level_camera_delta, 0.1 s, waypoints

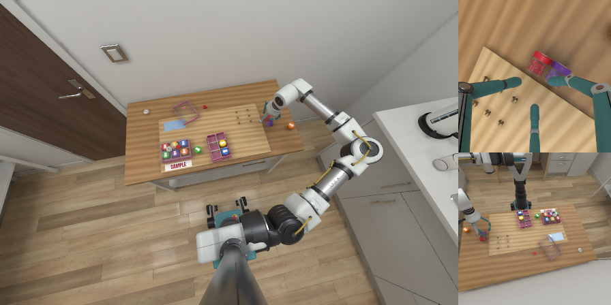R 222 814 547, -7 96 28, 20 29 -94, 50, tips 0 -31 199, 27 15 199, -27 16 199. Base. Camera 897, 0 93 36, 100 0 0

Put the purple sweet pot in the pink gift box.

R517500511500501500499t500500500i500500500m501500500 B500500500
